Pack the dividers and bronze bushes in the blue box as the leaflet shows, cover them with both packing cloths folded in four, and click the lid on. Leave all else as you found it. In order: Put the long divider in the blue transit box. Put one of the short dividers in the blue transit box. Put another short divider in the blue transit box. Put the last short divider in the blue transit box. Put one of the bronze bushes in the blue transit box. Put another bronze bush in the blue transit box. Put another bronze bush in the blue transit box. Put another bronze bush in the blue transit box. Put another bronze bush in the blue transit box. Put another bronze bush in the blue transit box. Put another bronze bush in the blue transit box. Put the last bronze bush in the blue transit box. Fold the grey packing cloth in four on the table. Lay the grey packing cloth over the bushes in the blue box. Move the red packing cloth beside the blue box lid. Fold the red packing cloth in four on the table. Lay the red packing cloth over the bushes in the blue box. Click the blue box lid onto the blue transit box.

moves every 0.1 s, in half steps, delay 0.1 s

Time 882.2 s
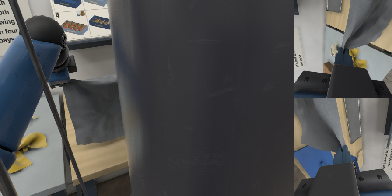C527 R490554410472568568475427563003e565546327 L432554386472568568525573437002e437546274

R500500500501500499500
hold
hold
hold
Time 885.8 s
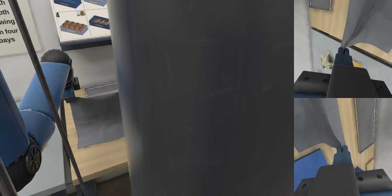C527 R478586441477579556470439573003e541551346 L419586417477580556530560426002e441551306

R487530528495500497500 L487528528496500498500
R489528526496500498500 L487528528496500498500
R490528528496500498500 L490528528496500498500
R490530528496500498500 L490530528496500498500
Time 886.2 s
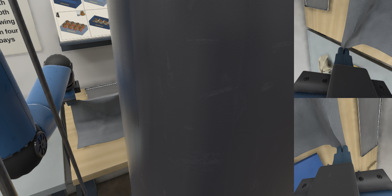C527 R476593448479582553469443576003e536550352 L417592423479582553531557424002e440550313

R490528528496500498500 L489530526496500498500
R490528528496500498500 L489528526496500498500
R488530529496500498500 L490528528496500498500
R488528529496500498500 L488528529496500498500
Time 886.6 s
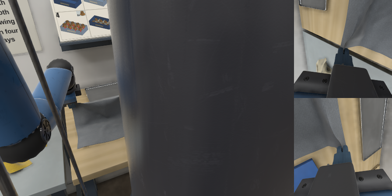C527 R473599454480584551468445578003e531549359 L414599430480584550532554422002e439549321

R490528528496500498500 L487530528496500498500
R489528526496500498500 L487528528496500498500
R489528526496500498500 L489528526495500497500
R490528528496500498500 L490528528495500497500
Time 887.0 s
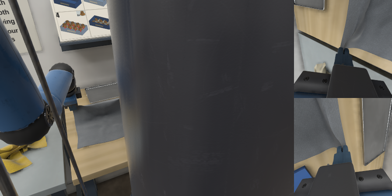C527 R470606460481586548468448579003e526547366 L411606436481586547533551420002e437547330

R490530528495500497500 L490530528494500500500
R488530529495500497500 L489530526494500500500
R488528529496500498500 L487530528496500498500
R488528529496500498500 L487528530496500498500
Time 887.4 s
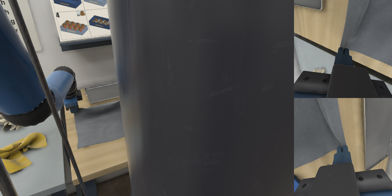C527 R468613467482588545467452581003e521543376 L409613443482588544533548418002e434543341

R488526529496500498500 L488526529496500498500
R487522530496500498500 L488522529
R489518526 L489518526499500499500
R490512522497500500500 L490512522497500500500
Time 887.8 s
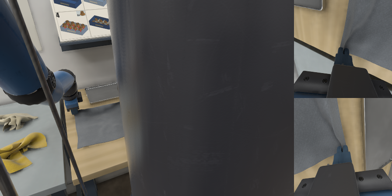C527 R465618473483589542466454582003e516538384 L406618448483589542533546418002e432538349

R493508517 L493506517497500500500
R496502511 L495504512
R500500506 L498502507
hold
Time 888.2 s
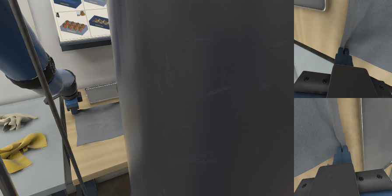C527 R464620477483589541466455583003e512533391 L405620452483590541534544417002e430532358

hold
hold
hold
R500500500499500499516 L500500500499500499516
L500498500
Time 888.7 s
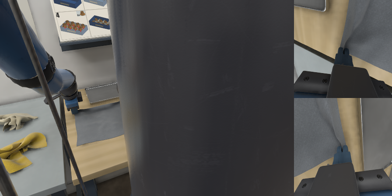C527 R464620476483590541466455583003e512532391 L405620452483590541534544417002e430532358

R500498500
hold
hold
hold
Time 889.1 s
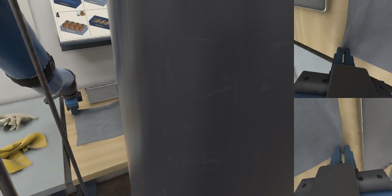C527 R464620477484590541466456583019e512532391 L405620452484590540534544417015e430532358

R500498500500500500515 L500498500500500500515
R500496500 L500496500
R500492500500500500507 L500492500500500500507
R500486500 L500486497
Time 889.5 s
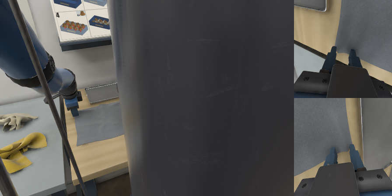C527 R464619477484590541466456583039e512533391 L405619452484590540534544417039e430532358

R500476497 L500476497
R500462497 L500462500
R501460499 L500460500
R501478499 L501476499
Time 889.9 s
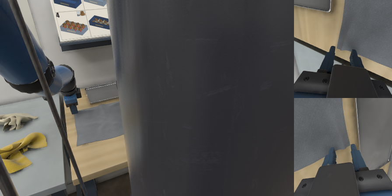C527 R464613476484590541466456583039e514535388 L405613452484590541534544417039e431535354

R500494500500500500503 L501496499500500500503
hold
R499500501
hold
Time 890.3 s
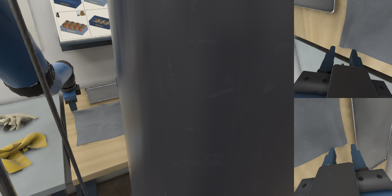C527 R464611476484590541466456583039e515536387 L405611452484590541534544417039e431535354

R500498500501502501503 L500498500500500500503
hold
R501500499500500500500
hold
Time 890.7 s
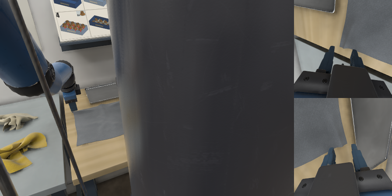C527 R464611476483589541467455583042e515536387 L405611452484590541534544417042e431535354

R500500500
hold
hold
R505500488493500498500 L506502486493500498500
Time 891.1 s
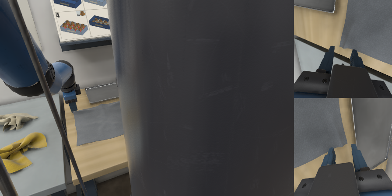C527 R464611476484590541467456583042e515536387 L405611452484590540534544417042e431535354

R513504472485500495500 L513504472486500494500
R521508457478500490500 L521506460478500490500
R524510446471500488500 L526508451472500490500
R526510442468500488500 L530508447469502490500
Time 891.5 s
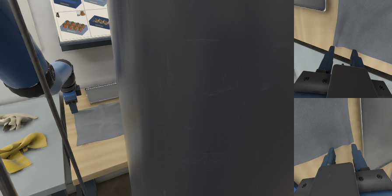C527 R467612469488595529465469588042e515536387 L408613445489595529536531412042e431535353

R529510442467500487500 L529510445468502488500
R527512444467500487500 L526512448468500485500
R523516450470500487500 L524516452471500488500
R515528468482500492500 L516528470482500492500
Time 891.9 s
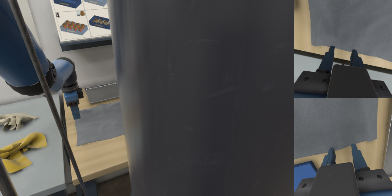C527 R473615457498600505463494593042e515535389 L414615434498600506537506407042e431534355

R506538486 L506538489
R503532495 L500530497
R499516499 L500518497
R500510500500500500500 L500510500
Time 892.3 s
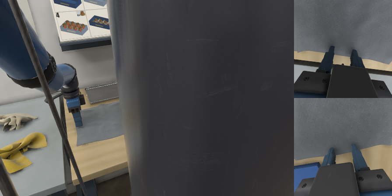C527 R475622454500600500463500593042e513533390 L416622431500600500537500407042e430531359

R501510499 L500510500
R500506500 L500506500
R499502499500500500497 L501502499499500501497
L500502500499500501496
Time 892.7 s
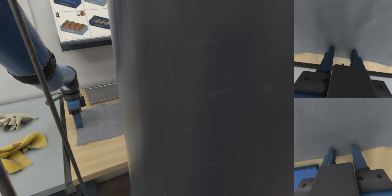C527 R475623454500600500463500593042e513532391 L416623431500600500537500407042e430530360

L500502500500500500509
L500502500500500500490
L500502500500500500503
hold
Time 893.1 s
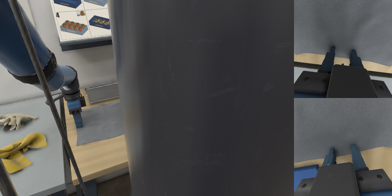C527 R475623454500600500463500593040e513533391 L416623431500600500537500407040e430530360

hold
R500502500500500500503
hold
hold
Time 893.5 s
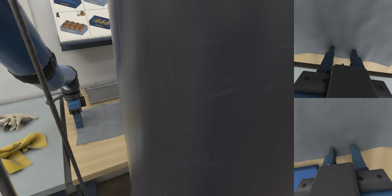C527 R475623454500600500463500593040e513533391 L416623431500600500537500407041e430530360

R501502499500500500492 L499502499500500500494
hold
hold
hold
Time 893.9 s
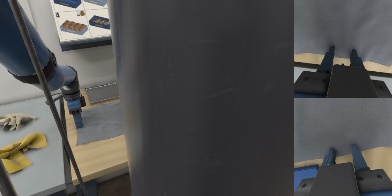C527 R475623454500600500463500593042e513533391 L416623431500600500537500407039e430530360

hold
hold
R500502500500500500496 L500502500500500500495
hold
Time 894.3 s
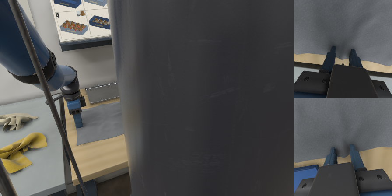C527 R475623454500600500463500593035e513533391 L416623431500600500537500407035e430530360

hold
hold
R500502500500500500494 L500502500500500500494
hold
hold
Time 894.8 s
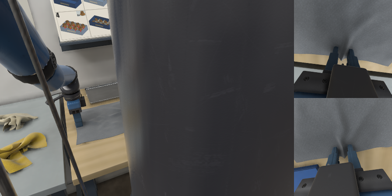C527 R475623454500600500463500593025e513533391 L416623431500600500537500407025e430530360

hold
R500502500499500501495 L500502500500500500495
hold
hold
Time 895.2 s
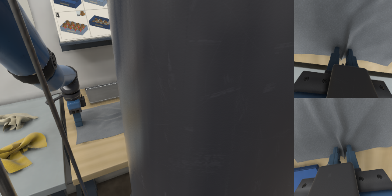C527 R475623454499600500463500593020e513533391 L416623431500600500537500407020e430530360

hold
R500504500499500499495 L500502500500500500495
hold
hold
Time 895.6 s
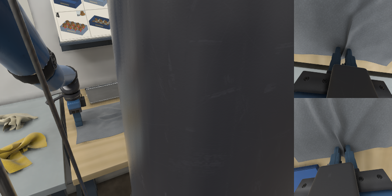C527 R475623454500600499463501593015e512532392 L416623431500600500537500407015e430530360

hold
R501502499500500500495 L500502500500500500495
hold
hold
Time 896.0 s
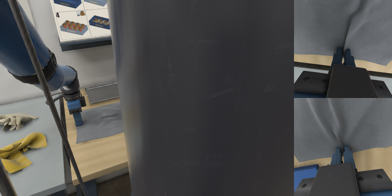C527 R475623454500600500463500593010e513532392 L416623431500600500537500407010e430530360

hold
R500502500500500500497 L499502499500500500497
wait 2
L500502500
R501502499500500500495 L500502500500500500495
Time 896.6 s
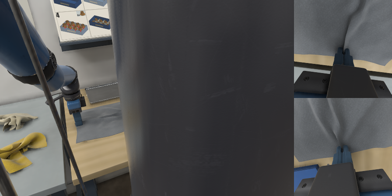C527 R475623454500600500463500593005e513532392 L416623431500600500537500407005e430530360

hold
hold
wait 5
R500496500 L500496500
R500488500 L500488500
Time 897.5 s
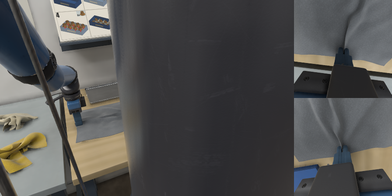C527 R475623454500600500463500593003e513533391 L416623431500600500537500407002e431531359

R500478500 L500476500
R500468500 L500468497
R500460500 L500460497500498500500
R500454500500498500500 L502456496
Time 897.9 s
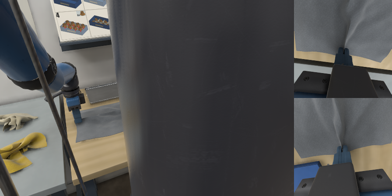C527 R475618454500600500463500593003e515535388 L416618431500600500537500407002e431534355

R500454500 L501454499
R499452501 L501454499
R500454500 L501452499
R503454497 L501452499
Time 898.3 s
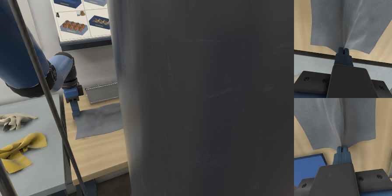C527 R475607454500600500462500593003e516537386 L416607430500600501537501407002e432536352

R503454495500502500500 L501454499
R505454493500504500500 L503454497500504500500
R506454489499504499500 L506454498500506500500
R509454486499504499500 L504456499499504499500
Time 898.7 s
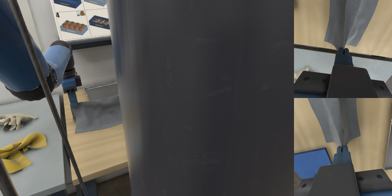C527 R475597453500600500464500593003e517538384 L417597430500600501536501407002e433537351

R511460482500506500500 L505460503499506499500
R515468478500510500500 L508466506500510500500
R522480470499520499500 L512478511500520500500
R526488463500530500500 L515488516500530500500
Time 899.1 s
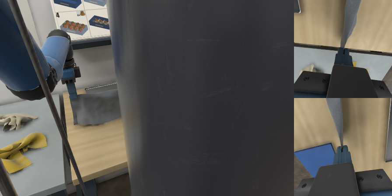C527 R478588449500600500471500596003e520541380 L418589431500600501529501404002e433536353

R530496455500534500500 L519494521500534500500
R531498451499534501500 L521498524500534500500
R528500451497534500500 L524500524500534500500
R526500451499534499500 L527500524500534500500
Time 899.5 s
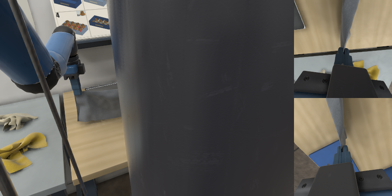C527 R485587438499600500496500600003e526546370 L423588436500600500504500400002e434533357

R521500449500534500500 L528498526500534500500
R521500449500536500500 L530498524501536501500
R520500450499536499500 L534500523501536501500
R516500451499534499500 L537500523500534500500
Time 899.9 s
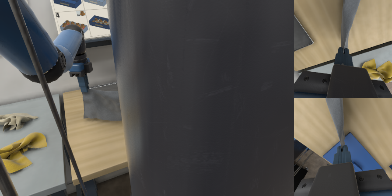C527 R489587429500600500520500598003e530548362 L428588441500600500480500402002e436530361

R511500453500534500500 L538498522500534500500
R511500453500534500500 L540498521501534499500
R510500454500534500500 L543500521501534499500
R507500454499534501500 L545498521500534500500
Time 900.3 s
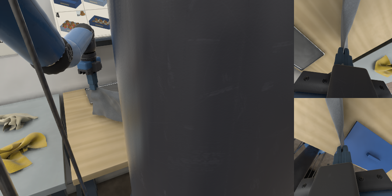C527 R493587417500600500548500588003e536550352 L438588446500600500452500412002e441525367

R504500456499534501500 L548498519500536500500
R503500458500536500500 L549498516500536500500
R500500460500536500500 L552500513500534500500
R498500462499534499500 L552498513500532500500
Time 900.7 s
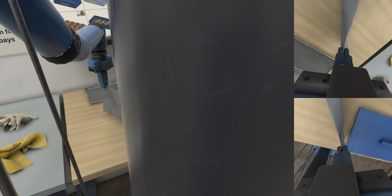C527 R493587408500600500568500574003e540551347 L447588450500600500432500427002e444521370

R498500467499530499500 L546498510501530499500
R499500474499524501500 L539500508501526499500
R497500481499518501500 L529500506500518500500
R498500486500512500500 L522498504500512500500
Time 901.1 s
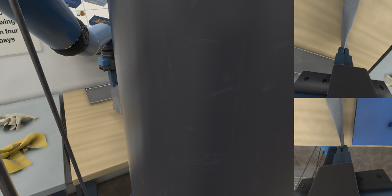C527 R493587400500600500584500555003e543551342 L459588452500600500416500445002e450517374

R499498493500506500500 L510500502500506500500
hold
hold
R500500500
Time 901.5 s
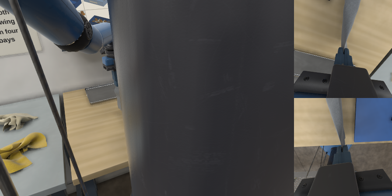C527 R493587399500600500586500552003e544551342 L461588453500600500414500449002e451516375

hold
hold
L501498499
hold
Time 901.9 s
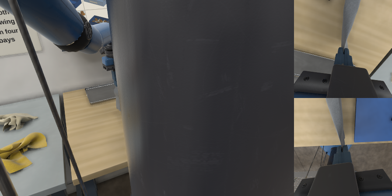C527 R493587399500600500586500552003e544551342 L460588453500600500414500449002e451516374

hold
L499500499
R495506497 L495506497
R489514494 L489514494
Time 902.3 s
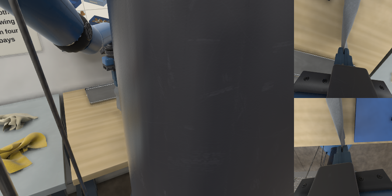C527 R492588399500600500586500552003e544551342 L460588453500600500414500449002e451517374

R484520491 L484520491
R481524488 L479524489
R480526486501502499500 L478528487501500499500
R477528486503502497500 L477528486503502497500
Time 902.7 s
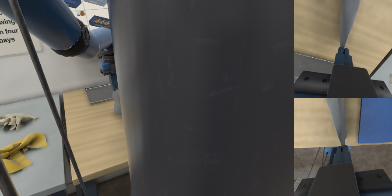C527 R488593396501600500586499551003e544551342 L456593450500600501414501448002e448520372

R477526486503500497500 L477526483502502496500
R477524486503500497500 L477524486502500496500
R477526486502500496500 L477526486503500497500
R477526486 L477526486504500496500
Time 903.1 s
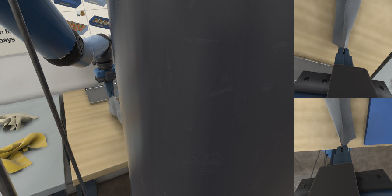C527 R483599393504600502586496551003e543551343 L451599447503600502414504449002e445524368

R477526486503500497500 L477526486
R477524486503500497500 L478526487502500496500
R477524486502500496500 L477526486502500496500
R477524486502500496500 L475526484502500496500
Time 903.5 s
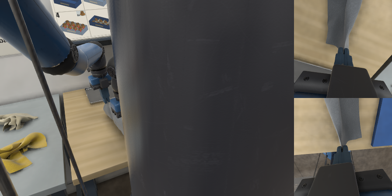C527 R478605390507600504586492551003e541551345 L445605444506600504414507449002e442528364

R478524485502500496500 L477524486503500495500
R475524484503500497500 L475522487504500496500
R475524484503500497500 L475524484503500497500
R475524484502500496500 L475524484502500496500
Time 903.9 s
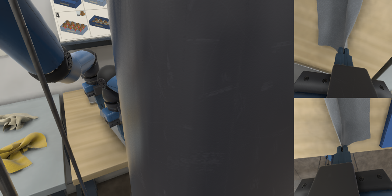C527 R472611387510599506585489551003e538551347 L440611441509599506415511449002e439531360

R475524484502500496500 L475524484503500495500
R477522486503500497500 L475526484
R477522486503500497500 L475524484502500496500
R474522486503500495500 L475522484503500495500
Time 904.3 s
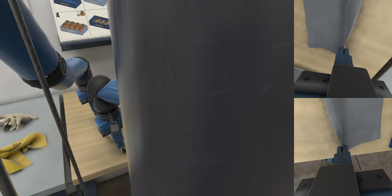C527 R467616384513599508585485551003e533550348 L435617437513599508415515449002e436533358

R474522483 L474522486504500496500
R474518483503502497500 L474518486504500496500
R477512486502500496500 L477512486502500496500
R479508489502500496500 L480510486502500496500
